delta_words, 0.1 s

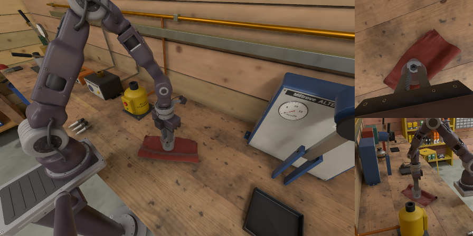R -43 469 365, 0 100 0, 75 0 -66, 22. Camera 531, 0 69 73, 100 0 0

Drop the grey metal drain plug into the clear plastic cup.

R right 1 up 37 open 12
